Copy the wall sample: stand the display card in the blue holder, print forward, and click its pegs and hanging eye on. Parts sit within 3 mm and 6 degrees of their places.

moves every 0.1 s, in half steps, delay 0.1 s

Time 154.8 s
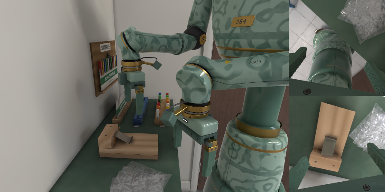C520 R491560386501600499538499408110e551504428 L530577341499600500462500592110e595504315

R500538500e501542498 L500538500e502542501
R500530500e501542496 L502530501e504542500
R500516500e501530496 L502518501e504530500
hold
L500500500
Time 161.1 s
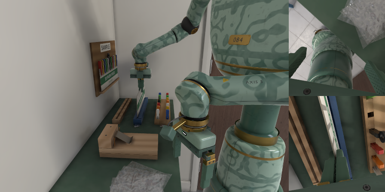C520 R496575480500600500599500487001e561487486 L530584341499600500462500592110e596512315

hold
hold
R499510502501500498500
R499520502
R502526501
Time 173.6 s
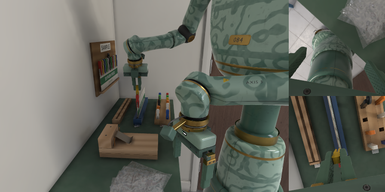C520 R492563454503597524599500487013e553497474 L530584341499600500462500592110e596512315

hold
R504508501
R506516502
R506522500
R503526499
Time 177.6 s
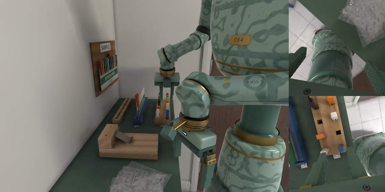C520 R528575444503597524599500487036e578496476 L530584341499600500462500592110e596512315

R504580500
R500564500
R500546500
R501522498
hold
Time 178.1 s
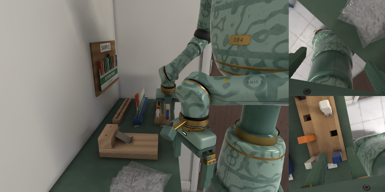C520 R529592444503597524599500487036e574500471 L530584341499600500462500592110e596512315

hold
hold
R500500500500500500464
hold
hold
R500498500
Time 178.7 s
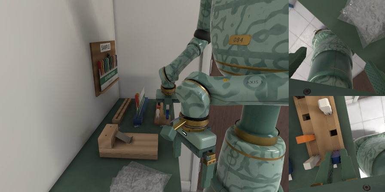C520 R529592444503597524599500487013e574500470 L530584341499600500462500592110e596512315

R500496500
R500478500
R500456500
R500426500
R499402502
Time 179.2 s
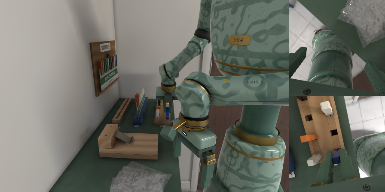C520 R529586444503597524599500487013e576498473 L530584341499600500462500592110e596512315

R488394508
R471398519
R446422535e477486521
R426446549e459490518
R410470556e444492517
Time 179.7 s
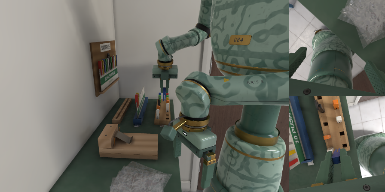C520 R521561449503597524599500487013e573492480 L530584341499600500462499592110e596512315

R406486554e438496511
R409504542
R414514529
R432518517
R450516509
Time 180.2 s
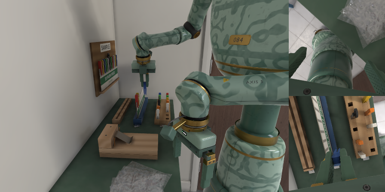C520 R499561460504597524599499487013e560493480 L530584341499600500462500592110e596512315

R473510504
hold
hold
hold
hold
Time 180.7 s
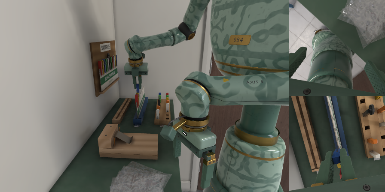C520 R492563461503597524599500487013e555494478 L530584341499600500462500592110e596512315

hold
R503508499
R505516498
R505522498
R504526500
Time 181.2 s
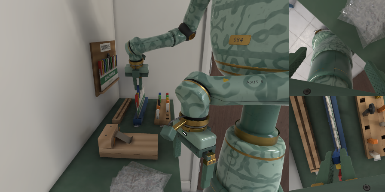C520 R493565461503597524599500487013e555495478 L530584341499600500462500592110e596512315

R503526499
R504522500
R504516500
hold
hold
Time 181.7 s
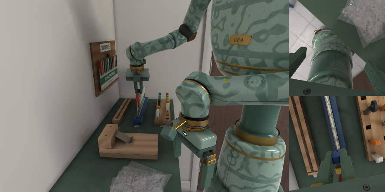C520 R493570461503597524599500487013e555496476 L530584341499600500462499592110e596512315

R501516503
R501528503
R504530501
R502520501
R502506501
R502500501
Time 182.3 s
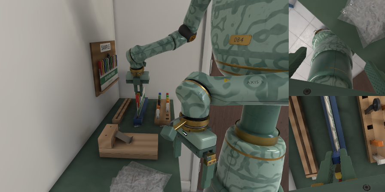C520 R493573461503597524599500487013e554497475 L530584341499600500462499592110e596512315

R502498501
hold
hold
hold
hold
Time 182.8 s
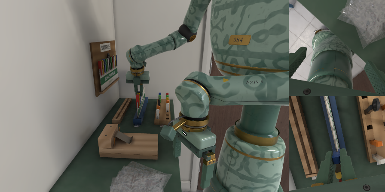C520 R494573461503597524599500487013e555496475 L530584341499600500462500592110e596512315

R500498500500500500523
hold
R500500500
hold
R500490500
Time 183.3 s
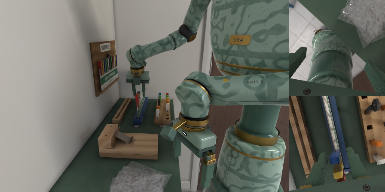C520 R493573461503597524599500487036e555496475 L530584341499600500462500592110e596512315

R500472500
R503446503e511488517
R510422508e515478527
R527430523e528468539
R555466547e552462543
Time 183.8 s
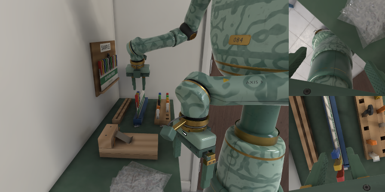C520 R495560462502597523599501487036e559491482 L530584341499600500462500592110e596512315

R572500564e571462538
R578514571e576462531
R580520571e579462524
R579520569e575464516
R579520569e571464510
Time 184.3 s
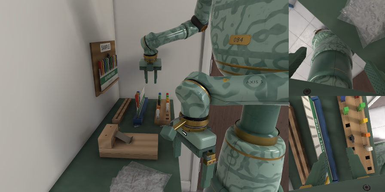C520 R514561479503597523599500487036e578482489 L530584341499600500462500592110e596512315

R579520569e566464506
R573526567500500500500e555470502
R565538559e543484495
R548554542
R529570524
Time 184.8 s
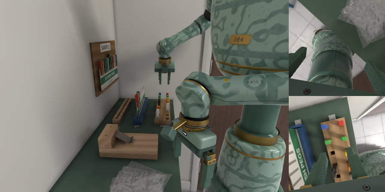C520 R532568495503597523599500487036e590475490 L530584341499600500462500592110e596512315

R515578512
R503580503
R500568500
R501550498
R501532498
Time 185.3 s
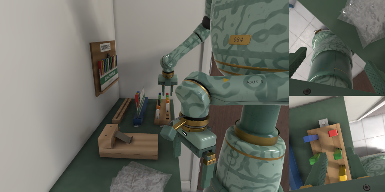C520 R536589499503597523599500487036e586486483 L530584341499600500462500592110e596512315

hold
hold
hold
hold
R500500500500500500464
hold
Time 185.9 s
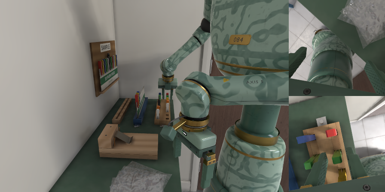C520 R536592499503597524599500487036e585487483 L530584341499600500462500592110e596512315

hold
hold
R500490500
R500474500
R500448500e525474514
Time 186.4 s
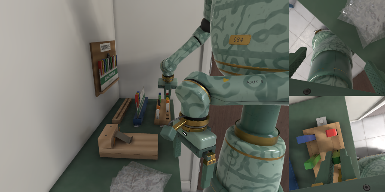C520 R536591499503597524599500487013e586486484 L530584341499600500462500592110e596512315

R501422498
R500406496
R493402491e524448526
R477410476e519480505
R459426456e500506496
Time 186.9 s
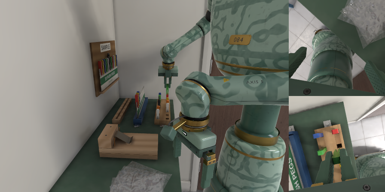C520 R534569498503597524599500487013e593475489 L530584341499600500462500592110e596512315

R444448440e473520498
R435472430e447532499
R430486426e436542495
R430490426
R429492428
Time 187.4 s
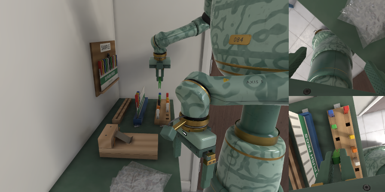C520 R519559481503597524599500487013e581484487 L530584341499600500462500592110e596512315

R428498436
R425506450
R423514471e430534469
R432518487
R448518497
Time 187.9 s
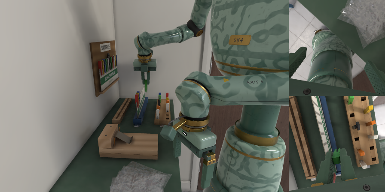C520 R501560468504597524599499487013e564491482 L530584341499600500462500592110e596512315

R467512502
R487506501
hold
hold
hold
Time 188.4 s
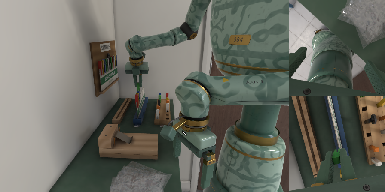C520 R493563467503597523599500487013e558494479 L530584341499600500462500592110e596512315

hold
R504506501
R508516501
R506524500
R504526500
R504524500502500501500
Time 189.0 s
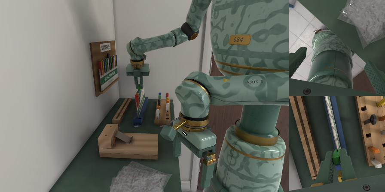C520 R494566467503597523599500487013e558494478 L530584341499600500462500592110e596512315

R503522499
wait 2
R503506499
hold
R502508501
R500516500
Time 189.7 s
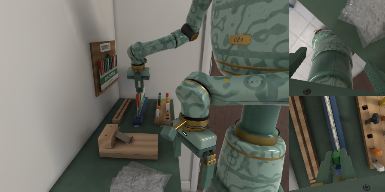C520 R494570467503597524599500487013e558495477 L530584341499600500462500592110e596512315

R503526499
R503530499
R500520500
R502506501
R502500501
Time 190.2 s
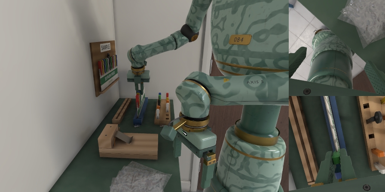C520 R494573467503597524599500487013e557496476 L530584341499600500462499592110e596512315

hold
R500498500
hold
hold
hold
R500500500500500500523
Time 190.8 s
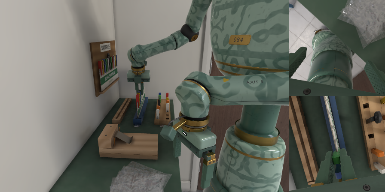C520 R494573467503597524599500487013e558496476 L530584341499600500462500592110e596512315

hold
hold
hold
R500496500
R500480500
R503462499
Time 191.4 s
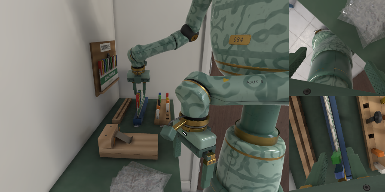C520 R494573467503597524599500487036e558496477 L530584341499600500462500592110e596512315

R506436496e513488518
R513422488e516486519
R537452465e528496506
R558496443
R571524431
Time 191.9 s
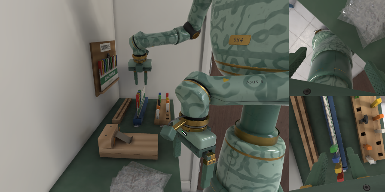C520 R498559464502597524599501487036e562493480 L530584341499600500462500592110e596512315

R570534430
R562548438
R551558451
R534570468498500499500
R516578485
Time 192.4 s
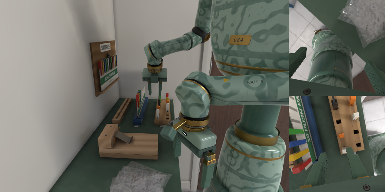C520 R516571447503597524599500487036e572499472 L530584341499600500462500592110e596512315

R507580494
R501574498
R500558500
R500540500
R500520500
